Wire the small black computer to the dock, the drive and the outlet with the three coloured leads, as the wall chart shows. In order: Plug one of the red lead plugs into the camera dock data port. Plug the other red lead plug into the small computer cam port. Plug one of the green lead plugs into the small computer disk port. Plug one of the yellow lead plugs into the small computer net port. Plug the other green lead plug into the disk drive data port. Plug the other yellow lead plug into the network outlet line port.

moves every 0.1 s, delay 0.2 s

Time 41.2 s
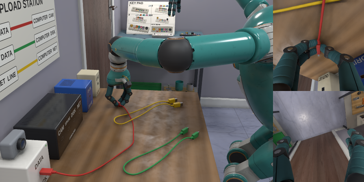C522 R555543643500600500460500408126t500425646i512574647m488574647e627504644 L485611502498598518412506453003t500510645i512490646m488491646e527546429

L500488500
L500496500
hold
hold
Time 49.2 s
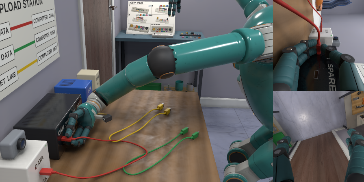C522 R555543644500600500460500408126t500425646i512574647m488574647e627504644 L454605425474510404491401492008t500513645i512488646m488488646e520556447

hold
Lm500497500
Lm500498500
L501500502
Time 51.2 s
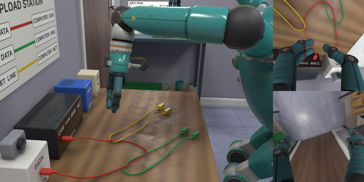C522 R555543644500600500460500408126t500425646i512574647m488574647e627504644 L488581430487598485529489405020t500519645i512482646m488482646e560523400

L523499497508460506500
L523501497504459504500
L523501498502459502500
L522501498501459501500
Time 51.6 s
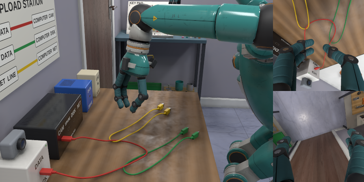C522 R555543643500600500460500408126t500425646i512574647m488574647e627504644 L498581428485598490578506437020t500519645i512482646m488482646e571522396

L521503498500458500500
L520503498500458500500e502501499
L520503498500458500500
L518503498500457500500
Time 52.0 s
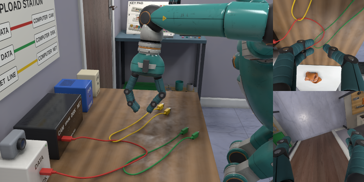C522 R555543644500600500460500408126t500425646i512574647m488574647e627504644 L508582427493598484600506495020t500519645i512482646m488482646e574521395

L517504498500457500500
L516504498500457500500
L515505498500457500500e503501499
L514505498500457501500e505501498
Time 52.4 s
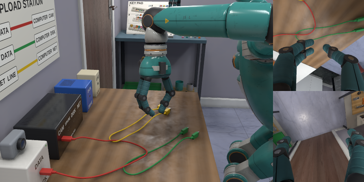C522 R555543644500600500460500408126t500425646i512574647m488574647e627504644 L516583426505598483582506557020t500519645i512482646m488482646e576520395

L514505498500457501500e508499498
L514505497500457500500e508498499
L512506497500457500500e509498499
L511507498500456500500e510497499
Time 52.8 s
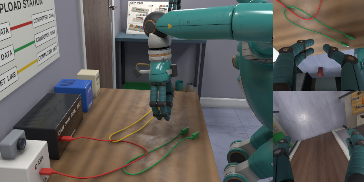C522 R555543643500600500460500408126t500425646i512574647m488574647e627504644 L522586425514598489530506595020t500519645i512482646m488482646e579520394

L510508498500457500500e510497499
L509508498499458501500e511497499
L507509499499463501500
L506509499500469500500
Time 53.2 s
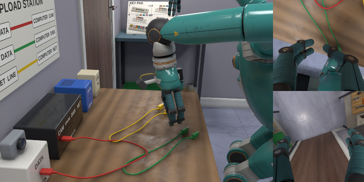C522 R555543643500600500460500408126t500425646i512574647m488574647e627504644 L527589425518598500466506594020t500519645i512482646m488482646e583519393

L504508499500475500500
L502507499500482500500
L500504500500490500500
L500502500
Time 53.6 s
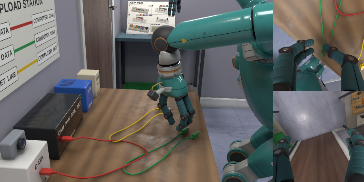C522 R555543643500600500460500408126t500425646i512574647m488574647e627504644 L529593425517598506433507574020t500519645i512482646m488482646e586517394

hold
L500500500
hold
B498496500
B496488499
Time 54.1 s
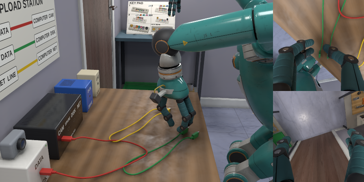C522 R555543643500600500460500408126t500425646i512574647m488574647e627504644 L529593425517598507430507571020t500519645i512482646m488482646e586517394

B493480499
B490474498
B488470498
B488470498
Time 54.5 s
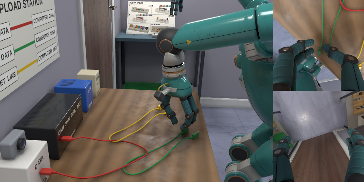C522 R561543650500600500460500408126t500425646i512574647m488574647e633504650 L534593431517598507431507572020t500519645i512482646m488482646e592517400

B489471498
B491475498
B493481499
B496490499
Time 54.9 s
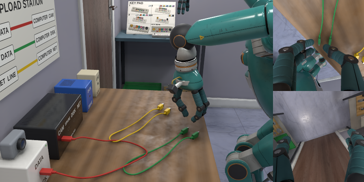C522 R572543660500600500459500409126t500425646i512574647m488574647e643504660 L543593442517598507431507572020t500519645i512482646m488482646e600517410

hold
hold
hold
hold
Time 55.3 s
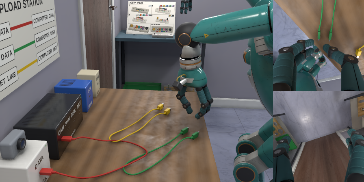C522 R573543662500600500459500409126t500425646i512574647m488574647e646504662 L545593443517598507431507572020t500519645i512482646m488482646e602517412

hold
hold
hold
L502512500500499500500
L503525500t500496499i500503499m500503499
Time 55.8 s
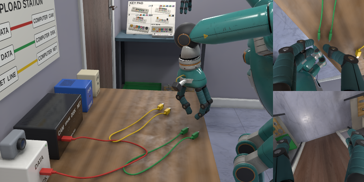C522 R573543662500600500459500409126t500425646i512574647m488574647e645504662 L545593443517598507431507572020t500519645i512482646m488482646e602517412

L503530499500499500500t500499500i500501500m500501500
L502528499501499501500t500495498i500504499m500504499
L501523500t500501501i500500501m500500501
L501517500t500498500i500501500m500501500
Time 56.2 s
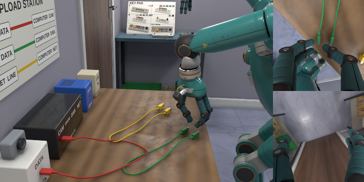C522 R574543662500600500459500409126t500425646i512574647m488574647e645504662 L546603443517598507430507571017t500517645i512483646m488483646e600517412

L501510500t500503502i500498501m500499501
Lt500501500i500500501
hold
hold
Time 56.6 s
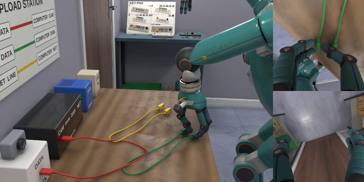C522 R574543662500600500459500409126t500425646i512574647m488574647e645504662 L546610443516598508430506571016t500517645i512484646m488484647e598517413

L500500500
L501501500t500500501
hold
L501502500
L500503500
L500504500
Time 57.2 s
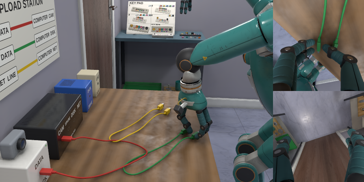C522 R574543662500600500459500409126t500425646i512574647m488574647e645504662 L546610443516598508430506571017t500517646i512484647m488483647e598517413

L500504500
L500504500
L500503500
L500503501
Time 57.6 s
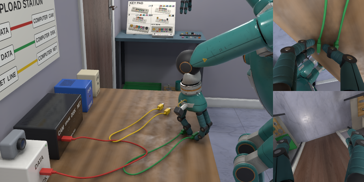C522 R574543662500600500459500409126t500425646i512574647m488574647e645504662 L546612443516598508430506571017t500517646i512484647m488483647e597517413

L500504500
L500500500t500501500
Li500500499
hold
hold
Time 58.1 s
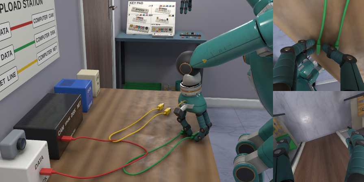C522 R574543662500600500459500409126t500425646i512574647m488574647e645504662 L546612443516598508430506571017t500517646i512484647m488483647e597517413

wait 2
L499501499t500501500
L499501498499500499500t500496500i500503501m500505500
Lt500495500i500504500
Li500504500m500506500
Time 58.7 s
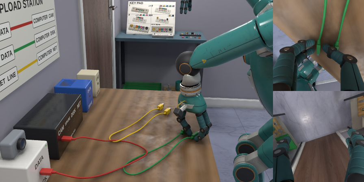C522 R574543662500600500459500409126t500425646i512574647m488574647e645504662 L546612443516598507430506571016t500517645i512484646m488484647e596518413

Lt500495500i500505500m500506500
Lt500495500i500505500m500506500
Lt500500501i500505500m500501499
Lt500496498i500503499m500505498
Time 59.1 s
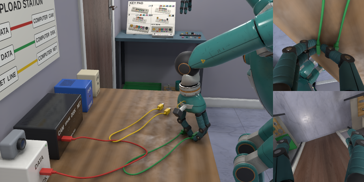C522 R574543662500600500459500409126t500425646i512574647m488574647e645504662 L546612443516598507430507571006t500512646i512488647m488490648e596518413

Lt500487494i500509496m500511495
Lt500479489i500515493m500518492
Lt500477488i500517492m500519491
L500500500i500517492m500519491
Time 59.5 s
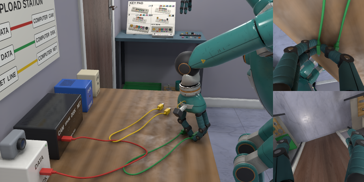C522 R574543662500600500459500409126t500425646i512574647m488574647e645504662 L546612443516598507430507571003t500511645i512490647m488491647e596518413

L500496500t500478488
L500492501
L500487501t500481490i500515493m500517492
L500484500t500485493i500512495m500514494
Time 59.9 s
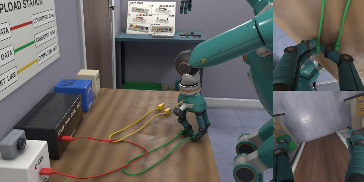C522 R574543662500600500459500409126t500425646i512574647m488574647e645504662 L546611443517598507430507571003t500510645i512490646m488491647e597517413

L500489500
L500496500
hold
hold
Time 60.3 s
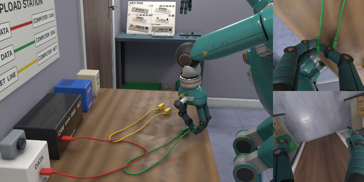C522 R574543662500600500459500409126t500425646i512574647m488574647e645504662 L546606443517598507430507571003t500511645i512490646m488491647e599516413

B501500500
B509496500
B523491501
B536487502
B539486501
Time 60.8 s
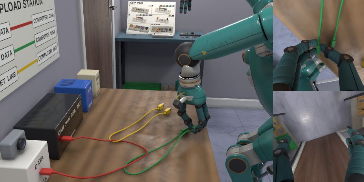C522 R571542664500600500460500409126t500425646i512574647m488574647e642504665 L544606445516598507430506571003t500510645i512490646m488491647e596516416

B532488501
B517493501
hold
hold
